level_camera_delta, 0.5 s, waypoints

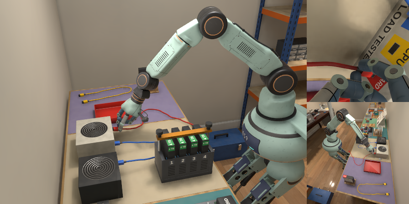R -158 705 1010, -50 86 -12, -83 -51 -22, 18, tips 0 28 101, 11 3 146, -12 3 145. Base. Camera 757, -1 49 87, 100 2 0

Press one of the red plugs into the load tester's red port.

R497500500500500500511t500499498i502512503m496513503
